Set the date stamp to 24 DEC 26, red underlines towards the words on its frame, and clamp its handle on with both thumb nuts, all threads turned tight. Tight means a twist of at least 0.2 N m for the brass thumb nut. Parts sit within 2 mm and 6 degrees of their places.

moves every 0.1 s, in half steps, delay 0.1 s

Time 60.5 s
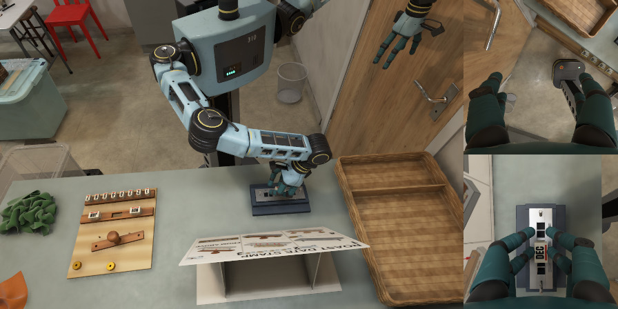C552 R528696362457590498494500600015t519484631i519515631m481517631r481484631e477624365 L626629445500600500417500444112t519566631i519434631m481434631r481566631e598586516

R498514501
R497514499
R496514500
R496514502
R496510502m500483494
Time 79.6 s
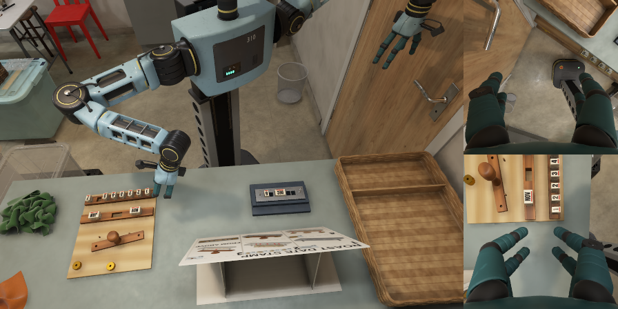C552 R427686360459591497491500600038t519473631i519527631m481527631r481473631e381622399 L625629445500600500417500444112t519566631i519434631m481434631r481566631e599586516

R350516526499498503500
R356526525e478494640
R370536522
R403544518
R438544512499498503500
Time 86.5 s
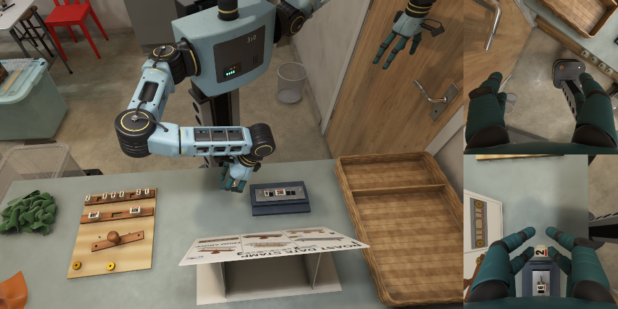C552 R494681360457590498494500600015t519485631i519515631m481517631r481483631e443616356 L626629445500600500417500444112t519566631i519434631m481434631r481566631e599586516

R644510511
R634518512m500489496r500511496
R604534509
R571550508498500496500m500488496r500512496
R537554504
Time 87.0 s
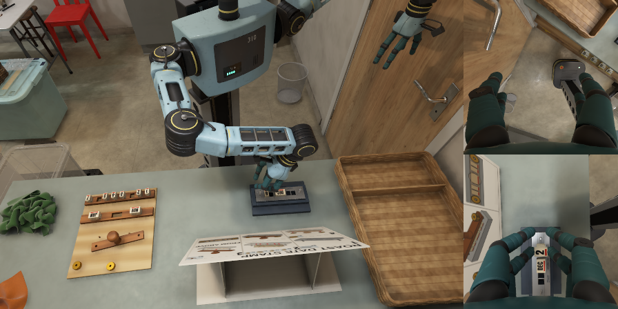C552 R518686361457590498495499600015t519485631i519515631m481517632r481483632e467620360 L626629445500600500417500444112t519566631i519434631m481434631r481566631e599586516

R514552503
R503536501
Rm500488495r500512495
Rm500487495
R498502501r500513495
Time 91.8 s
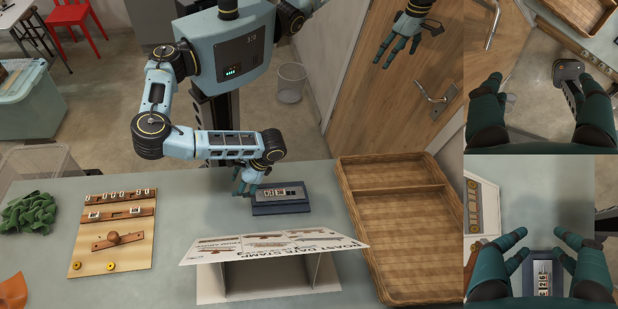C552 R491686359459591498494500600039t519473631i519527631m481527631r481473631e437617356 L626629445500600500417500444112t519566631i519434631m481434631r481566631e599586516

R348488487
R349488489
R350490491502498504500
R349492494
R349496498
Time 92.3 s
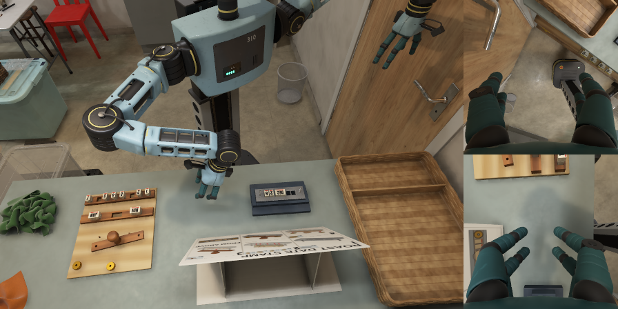C552 R466684356459591497493500600039t519473631i519527631m481527631r481473631e413617363 L625629445500600500417500444112t519566631i519434631m481434631r481566631e599586516

R348500503501498502500
R349502509
R351506513499498503500e393518636
R350508517499498503500
R351512519
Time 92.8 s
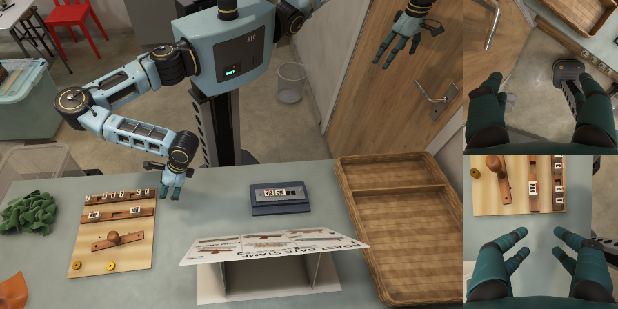C552 R434684357459591497492500600039t519473631i519527631m481527631r481473631e385620390 L625629445500600500417500444112t519566631i519434631m481434631r481566631e599586516

R352514521
R349512520499498503500
R349512520e469492644
R349512520e482490634
R352516521499498503500e493486619
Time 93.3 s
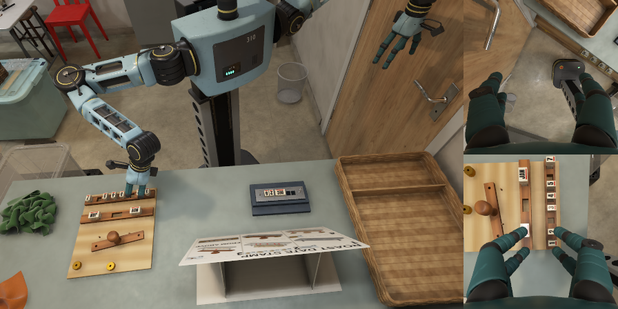C552 R406686360459591496491500600039t519473631i519527631m481527631r481473631e376620419 L625629445500600500417500444112t519566631i519434631m481434631r481566631e599586516

R360526519e499486598
R375538517e503488573
R408544514501498502500e503496542
R441544510
R469532505
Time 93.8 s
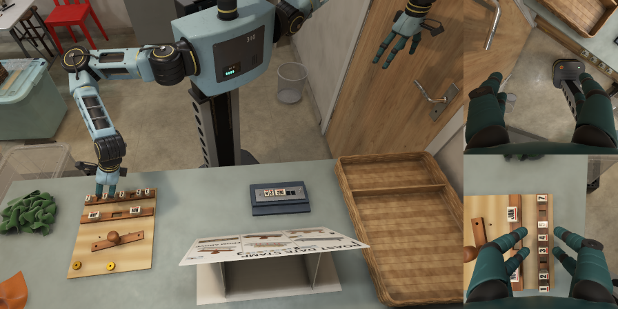C552 R382692363459591496490500599039t519473631i519527631m481527631r481473631e376618432 L625629445500600500417500444112t519566631i519434631m481434631r481566631e599586516

hold
hold
hold
R499500503
hold
hold
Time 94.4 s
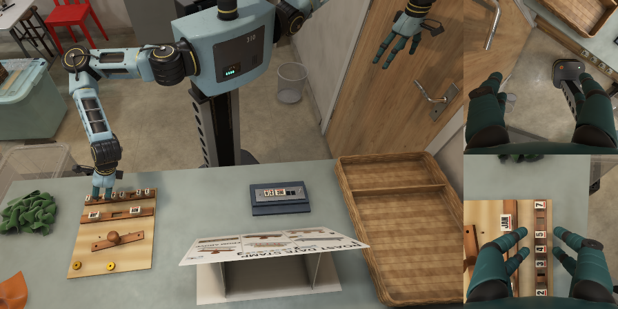C552 R380696364458591496489499599039t519473631i519527631m481527631r481473631e376618432 L625629445500600500417500444112t519566631i519434631m481434631r481566631e599586516

hold
R501500502
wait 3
R500506500t500501500i500498500m500499500r500501500
R502514499t500505499i500493499m500494499r500506499
R502526499t500501500i500499500m500500501r500501500
R502534499t500501500m500500501
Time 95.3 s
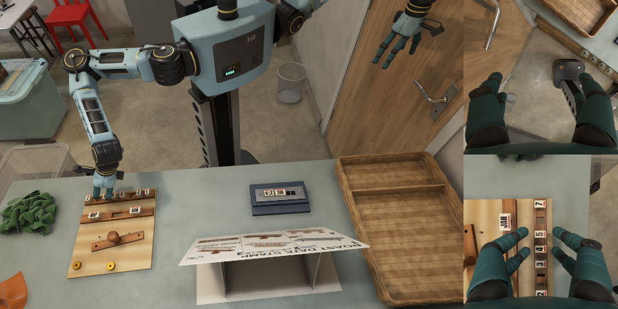C552 R380697363458591496489499599032t519475631i519524631m481524631r481476631e376619431 L625629445500600500417500444112t519566631i519434631m481434631r481566631e599586516

R501536502t500499500i500502500m500501500
R499530503
hold
R501510502
hold
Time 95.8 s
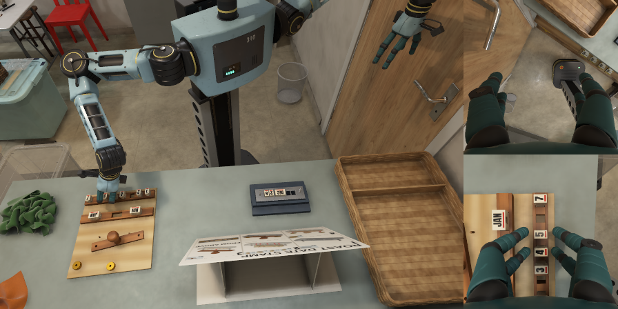C552 R380703363458591496489499599035t519474631i519526631m481525631r481475631e376619429 L625629445500600500417500444112t519566631i519434631m481434631r481566631e599586516

Rt500506500i500495500m500495500r500505500
Rt500510500m500491500r500510500
Rt500505500i500495500m500496500r500505500
Rt500505500i500495500m500496500r500505500
Ri500495500m500496500r500503500
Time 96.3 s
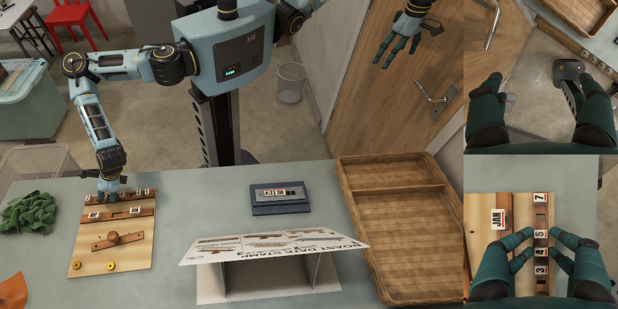C552 R380703363458591496489499599022t519482631i519520631m481519631r481481631e376619428 L625629445500600500417500444112t519566631i519434631m481434631r481566631e599586516

Rt500501500i500499500m500499500r500501500
Rt500504499i500493498m500493498r500507498
Rt500508497i500487495m500486495r500514495
Rt500509496i500485494m500484493r500517493
Rt500497501i500503501m500498500r500501500
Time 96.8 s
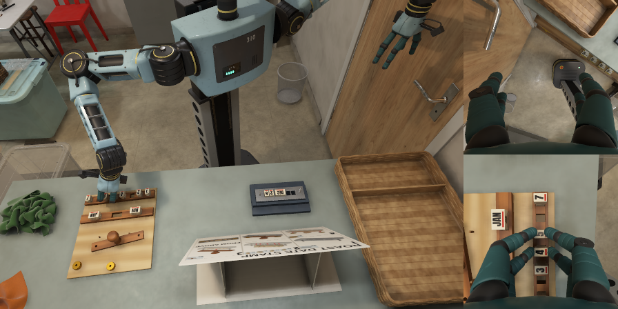C552 R380703363458591496489499599005t519489629i519510628m481517631r481483631e376619428 L625629445500600500417500444112t519566631i519434631m481434631r481566631e599586516

Ri500508504
Rm500498501
Rr500503500
Rm500496500
hold
R498498501m500496499r500504499
R498486501m500496499r500505499e500502511
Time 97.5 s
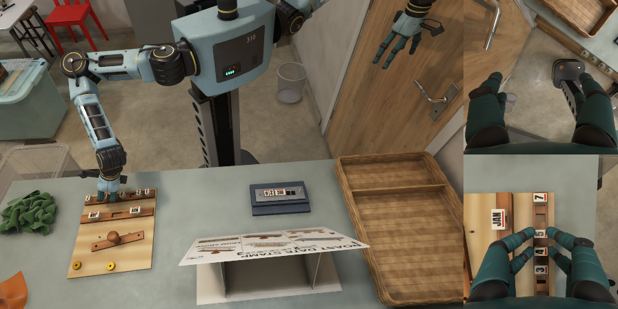C552 R380703363458591496489499599015t519485631i519515631m481517632r481482632e376619428 L625629445500600500417500444112t519566631i519434631m481434631r481566631e599586516

R498468501m500495498e501500517
R504438500e501496523
R517414499r500506498e501494523
R545404498m500495498
R576412495m500494498
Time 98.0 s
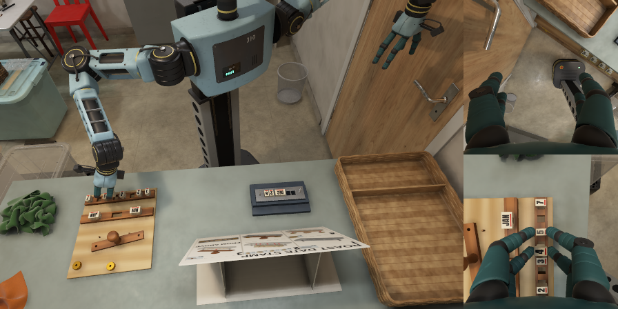C552 R383691363459591496489500599015t519485631i519515631m481517632r481483632e376618432 L625629445500600500417500444112t519566631i519434631m481434631r481566631e599586516

R607434491501502502500r500507498
R630456487e497508412
R640472487m500493498e503512387
R647480486500502500500r500507497e513514370
R647484486e528508355
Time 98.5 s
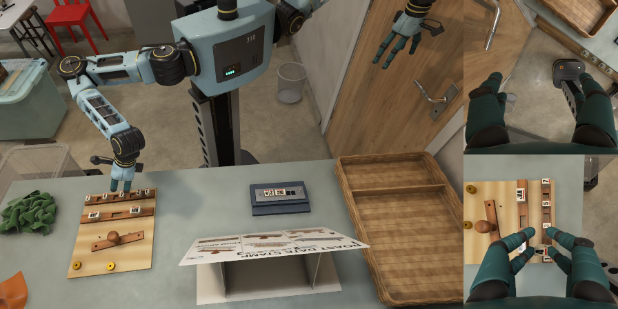C552 R406682361458591496490500600015t519484631i519515631m481517632r481483632e376620417 L625629445500600500417500444112t519566631i519434631m481434631r481566631e599586516

R647486486m500492497r500508497e544504346
R649486487
R649486487
R650486489500502500500m500492497
R648486490m500491497
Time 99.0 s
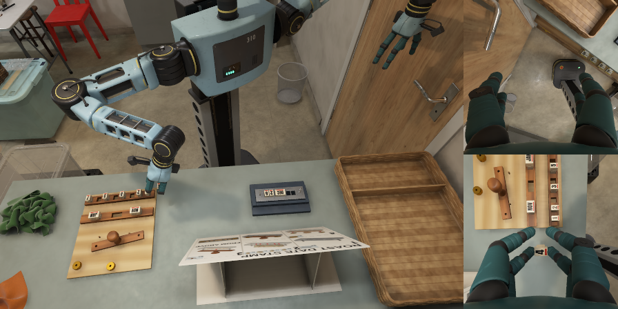C552 R435679357457590496491500600015t519484631i519515631m481517631r481483631e387619387 L625629445500600500417500444112t519566631i519434631m481434631r481566631e599586516

R650490494r500509497
R652494497501502497500e631478389
R651498502
R650502505m500490497
R650506509499502498500r500510497
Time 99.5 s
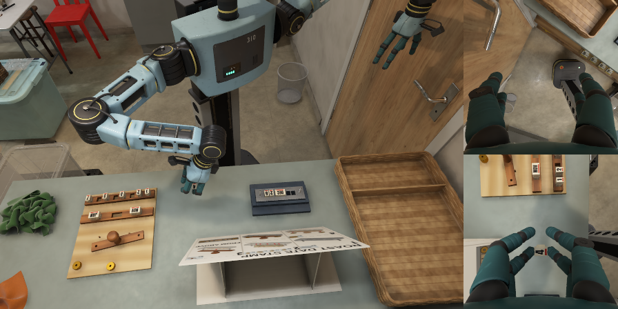C552 R464678356457590497492499600015t519484631i519515631m481517631r481483631e412615364 L625629445500600500417500444112t519566631i519434631m481434631r481566631e599586516

R650508513
R650512518499502498500
R650512518
R650514518498502496500m500489496
R650514518r500511496e651496502 Le501498497
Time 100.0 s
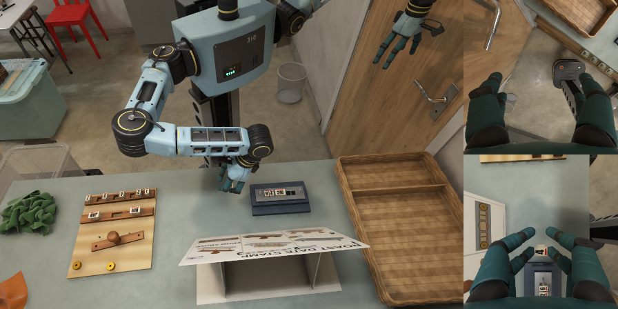C552 R493680358457590498493499600015t519484631i519515631m481517631r481483631e441616356 L626629445500600500417500444112t519566631i519434631m481434631r481566631e599586516

R650514518498502496500e652492515
R650514518e652494528
R649516516m500488496e648506540
R644518516498502496500r500512496
R626530515
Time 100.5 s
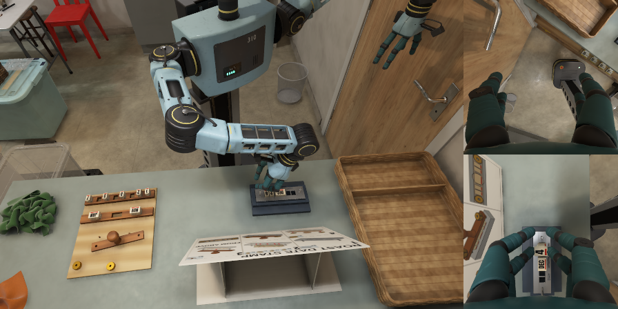C552 R522683361457590498495499600015t519484631i519515631m481517631r481483631e471616361 L626629445500600500417500444112t519566631i519434631m481434631r481566631e599586516

R601544513
R565550509
R533550505
R512536503m500487496r500513496
hold
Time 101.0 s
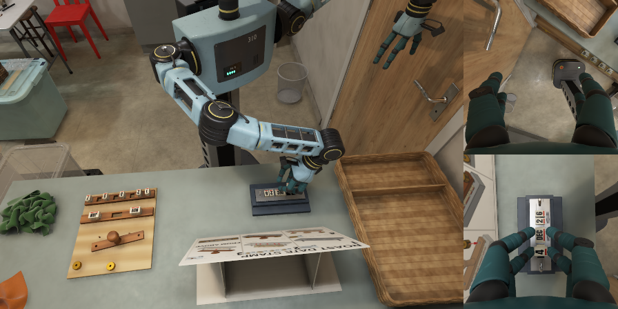C552 R535692363457590498495499600015t519484631i519515631m481517631r481483631e484622369 L626629445500600500417500444112t519566631i519434631m481434631r481566631e599586516

Rr500513495
Rm500487495
hold
Rr500513495
Rm500486495
Rr500514495
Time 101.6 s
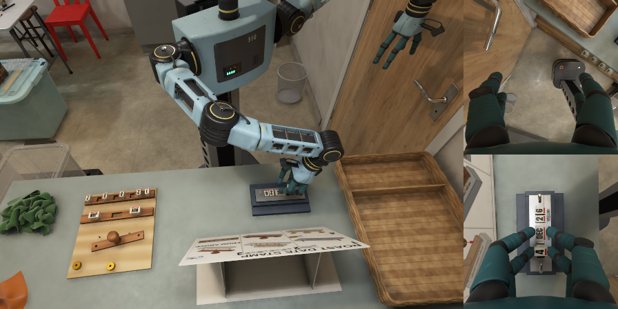C552 R535693363458591498495500600015t519484631i519515631m481517632r481484631e485623369 L626629445500600500417500444112t519566631i519434631m481434631r481566631e599586516

R496498500
Rm500486494
Rr500514494
hold
Rm500485494
Rr500515494
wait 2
R496500502
R496504502
R496506502
R496510500m500484494r500516494
R498512501
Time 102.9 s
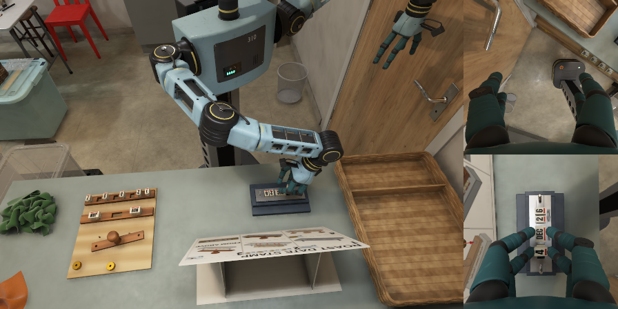C552 R535693363458591498495500600015t519484631i519515631m481516631r481484631e484623369 L626629445500600500417500444112t519566631i519434631m481434631r481566631e599586516

R498514501
R498514501
R496514502
R496516500
R496516500
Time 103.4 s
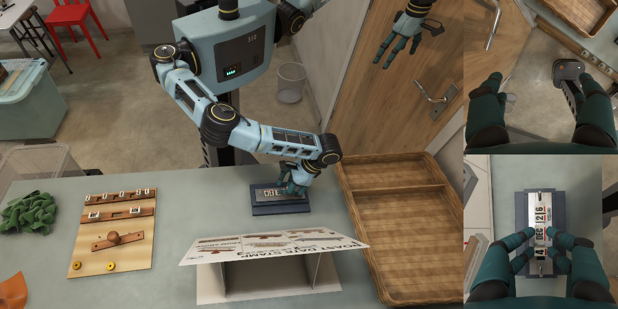C552 R535696363458591498495500600015t519484631i519515631m481516631r481484631e485625370 L626629445500600500417500444112t519566631i519434631m481434631r481566631e599586516

R496516500m500483493r500517493
R496514502
R496514502
hold
hold
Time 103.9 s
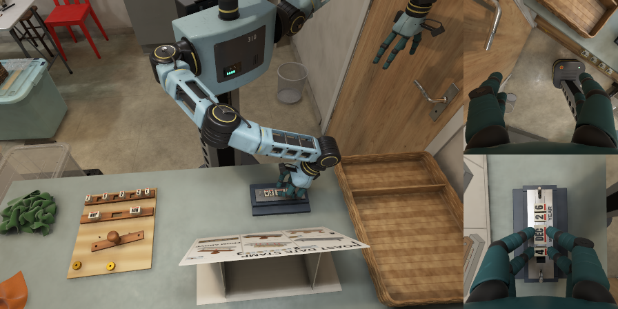C552 R535700363458591498495500600015t519484631i519515631m481516631r481484631e485626370 L626629445500600500417500444112t519566631i519434631m481434631r481566631e599586516

hold
Rt500492500i500508500m500490495r500510495
Rt500487500i500513500m500497496r500503496
R498500501t500489500m500499496r500501496
Rm500501497r500499497
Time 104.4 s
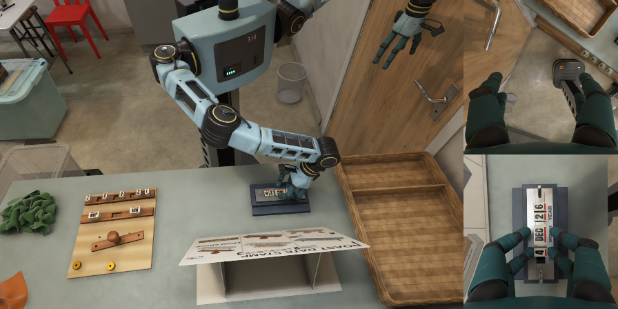C552 R535700363458591498495500600036t519474631i519525631m481517629r481482629e485626370 L626629445500600500417500444112t519566631i519434631m481434631r481566631e599586516

Rm500503499r500498499
Rm500504500r500496500
Rm500506502r500494502
R496498500m500507503r500492503
Rm500507503
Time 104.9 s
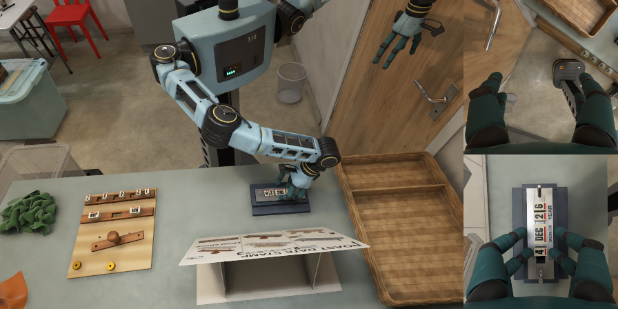C552 R535700363458591498495500600040t519472631i519528631m481523630r481476630e486626370 L626629445500600500417500444112t519566631i519434631m481434631r481566631e599586516

hold
hold
R496482502t500501500i500499500m500501500
R494464501m500499500
R478438494m500499500
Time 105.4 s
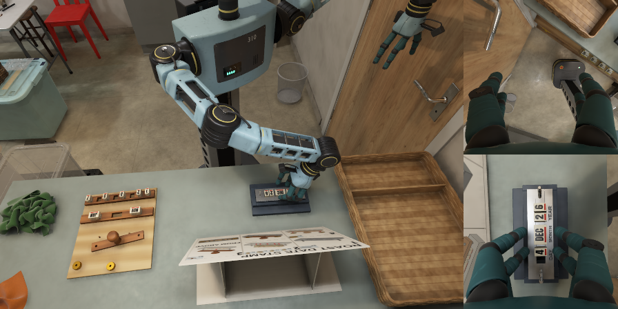C552 R535699363458591498495500600040t519472631i519528631m481528631r481473631e485626370 L626629445500600500417500444112t519566631i519434631m481434631r481566631e599586516

R457424486
R422426475500498500500
R388438468
R364456468
R349470474
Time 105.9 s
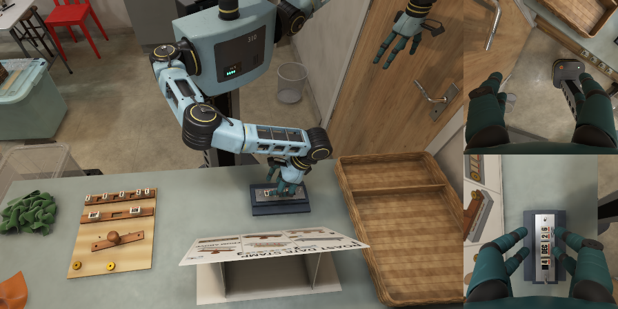C552 R521686358459591497494501600039t519473631i519528631m481527631r481473631e469617360 L626629445500600500417500444112t519566631i519434631m481434631r481566631e599586516

R343482485
R341490495503498503500
R341494499
R340498504
R340498504
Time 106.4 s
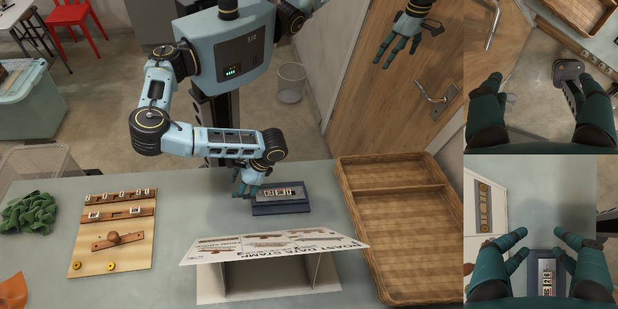C552 R491683356459591497493500600039t519473631i519528631m481527631r481473631e439614356 L626629445500600500417500444112t519566631i519434631m481434631r481566631e599586516

R341500506501498502500
R341500506
R341500506
R341500506
R341500506501498502500
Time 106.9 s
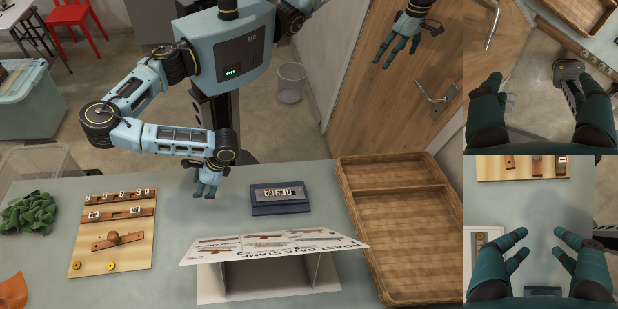C552 R461683357459591496492500600039t519473631i519528631m481527631r481473631e409615366 L625629445500600500417500444112t519566631i519434631m481434631r481566631e599586516

R342500508
R340500508
R342504512502498504500e389534646
R341508517
R345514526
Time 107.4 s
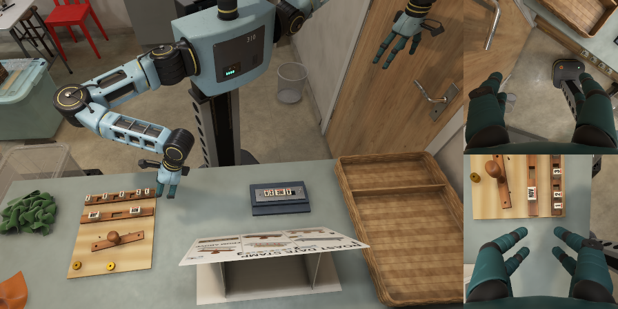C552 R430683358459591496490500600039t519473631i519528631m481527631r481473631e384621392 L625629445500600500417500444112t519566631i519434631m481434631r481566631e599586516

R349522535499498503500
R361538541499498503500e461506656
R379552544e477496632
R412558534e489492585
R447554523e497494543
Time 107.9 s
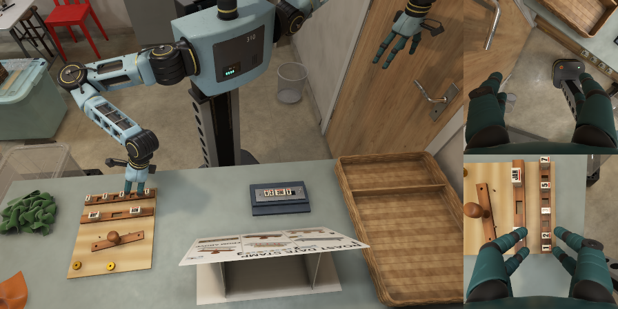C552 R405691365459591496490500599039t519473631i519527631m481527631r481473631e376622420 L625629445500600500417500444112t519566631i519434631m481434631r481566631e599585516

R474538511
hold
R494508502
hold
hold
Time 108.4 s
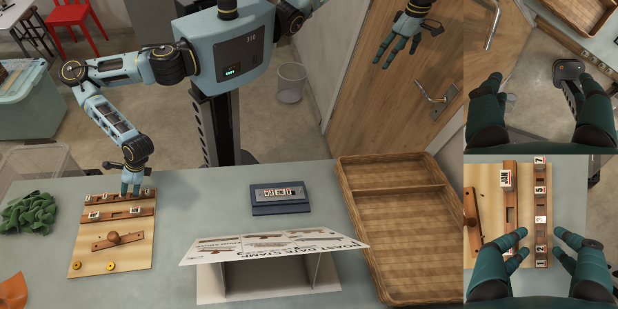C552 R402696366458591496489500599039t519473631i519527631m481527631r481473631e376622422 L625629445500600500417500444112t519566631i519434631m481434631r481566631e599586516

hold
hold
hold
R501500502
R503500501
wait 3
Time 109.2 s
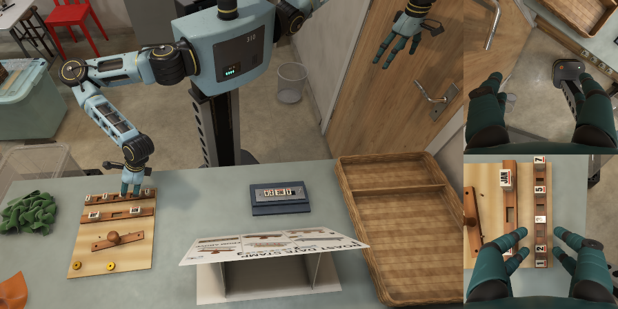C552 R402696366458591496489500599039t519473631i519527631m481527631r481473631e376622422 L625629445500600500417500444112t519566631i519434631m481434631r481566631e599586516

hold
R499508503t500502499i500496499m500496499r500504499
R499516503t500506499i500490498m500490498r500509498
R499528503t500502500i500496499m500496499r500503500
R501534502t500500501i500501501m500502501r500498501
R498534501t500498501i500504501m500505501r500496501
R498528501
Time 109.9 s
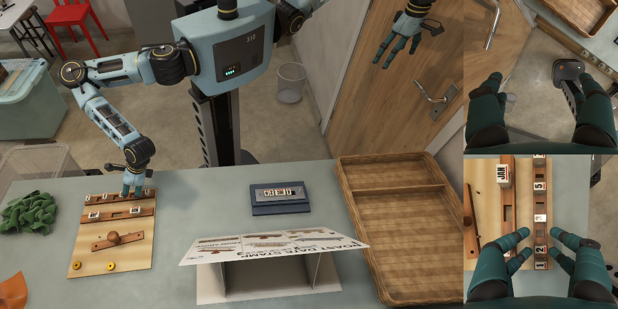C552 R403700366458591496489500599032t519475631i519523631m481523631r481476631e376622419 L625629445500600500417500444112t519566631i519434631m481434631r481566631e599586516

R499518503
hold
hold
Rt500505500i500495500m500495500r500506500
Rr500510500
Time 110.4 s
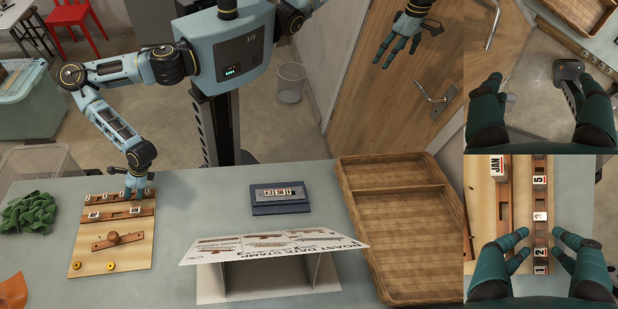C552 R403703366458591496489500599034t519475631i519525631m481525631r481475631e376622418 L625629445500600500417500444112t519566631i519434631m481434631r481566631e599586516

Rt500505500i500495500m500495500r500505500
Rt500505500i500495500m500495500r500505500
Rt500505500i500495500m500495500r500503500
Rt500503499i500496499m500496499r500504499
Rt500508496i500488495m500487495r500513495
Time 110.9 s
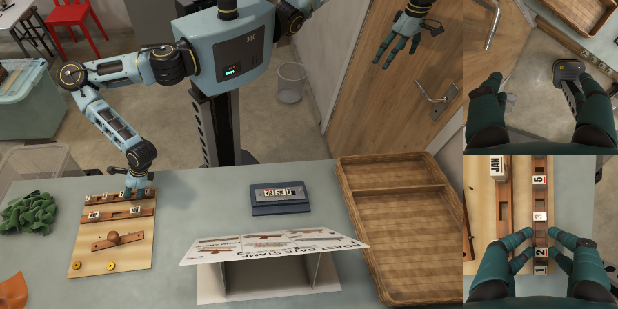C552 R403703366458591496489500599018t519483631i519517631m481519631r481482631e376622418 L625629445500600500417500444112t519566631i519434631m481434631r481566631e599586516

Rt500512494i500481491m500480491r500521490
Rt500510496i500484493m500481492r500520492
Rt500504499i500492497m500482493r500518493
Rt500499501i500500501m500487495r500514495
Rt500492504i500511505m500499501r500500501
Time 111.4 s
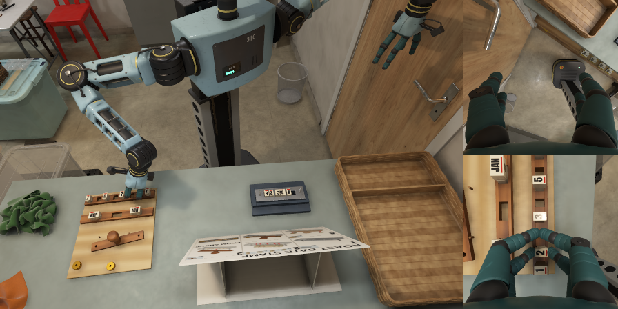C552 R403703366458591496489500599000t519492627i519505626m481517630r481484630e376622418 L625629445500600500417500444112t519566631i519434631m481434631r481566631e599586516

Rm500498501
hold
Rm500496500r500502500
R498498501r500503499
R498484501m500496499r500504499e500506511
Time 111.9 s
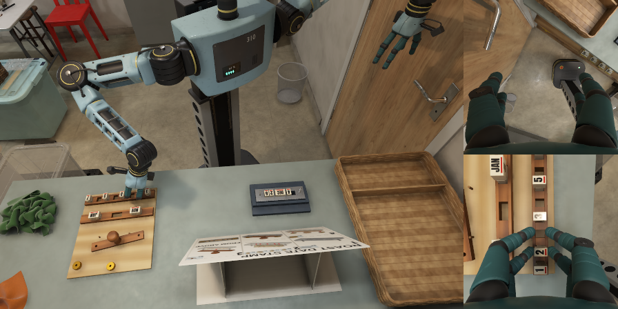C552 R403703366458591496489500599014t519484631i519515631m481517632r481482632e376622418 L625629445500600500417500444112t519566631i519434631m481434631r481566631e599586516

R500466500m500496499
R507434497r500505499
R518408492
R548400479m500495498e504506470
R578408464r500506498e511502419
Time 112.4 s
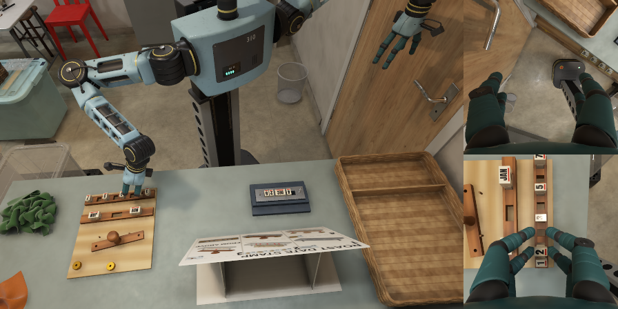C552 R404693365458591496489500599015t519484631i519515631m481517632r481482632e376622420 L625629445500600500417500444112t519566631i519434631m481434631r481566631e599586516

R607430451m500494498e525492367
R626450443501502502500e543488337
R640468446m500494498r500506498
R648478453r500507498
R651484467500502500500m500493497r500507497
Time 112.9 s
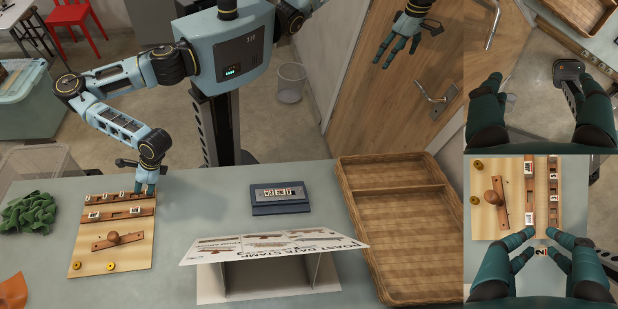C552 R425681356458591496490500600015t519484631i519515631m481517632r481483632e384620392 L625629445500600500417500444112t519566631i519434631m481434631r481566631e599586516

R653490481
R655496496499502498500
R656502507r500508497e631474391
R655506516499502498500m500492497e640476405
R655508520
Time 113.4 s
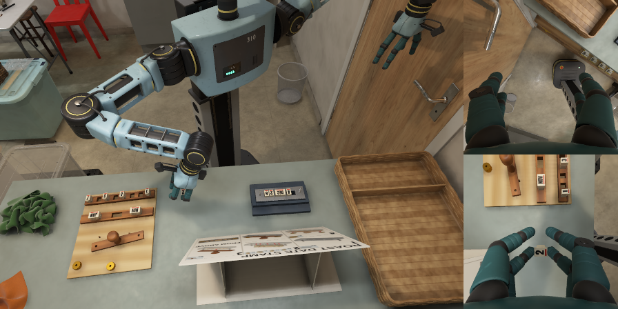C552 R452680352457590497491500600015t519484631i519515631m481517631r481483631e402616370 L625629445500600500417500444112t519566631i519434631m481434631r481566631e599586516

R656508522r500508497
R656508524
R656508524500502496500r500509498
R655508524m500491498
R655508524r500510497
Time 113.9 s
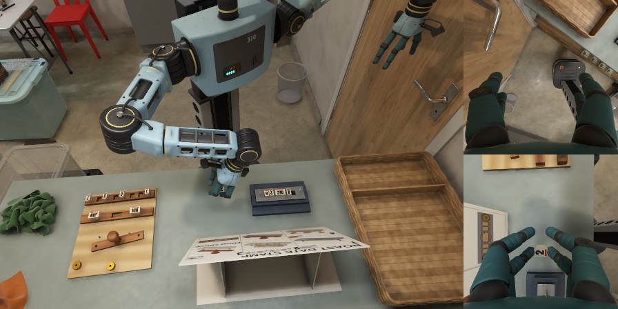C552 R485681356457590497492500600015t519484631i519515631m481517631r481483631e437614356 L626629445500600500417500444112t519566631i519434631m481434631r481566631e599586516

R655508524499502498500e656510507
R654510523499502498500m500490497e655510520
R656508522
R654510523
R651514522r500510496
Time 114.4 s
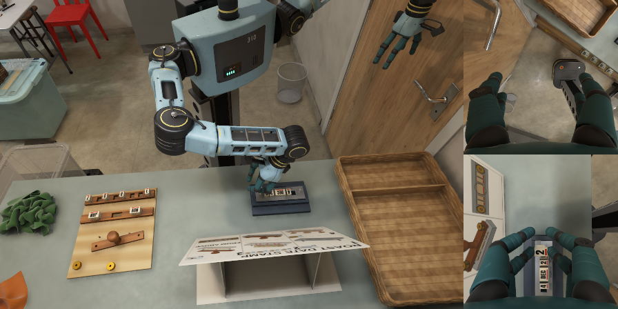C552 R516683360456590498494499600015t519484631i519515631m481517632r481483631e468617360 L626629445500600500417500444112t519566631i519434631m481434631r481566631e599586516

R633526521m500489496
R609540516498500496500r500511496
R570548511
R537550506
R513536501m500488496
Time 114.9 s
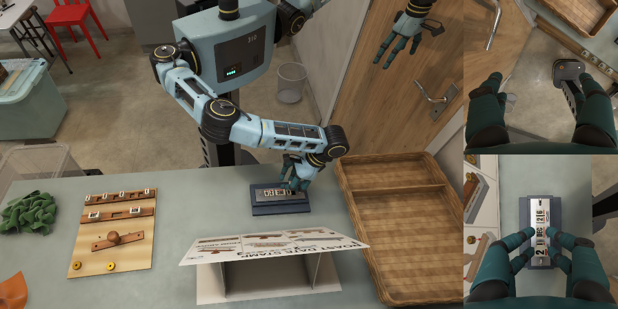C552 R539689363456590499495499600015t519484631i519515631m481517632r481483631e488623372 L626629445500600500417500444112t519566631i519434631m481434631r481566631e599586516

R502522499498500496500
Rm500488495
Rr500512496
hold
Rm500488495
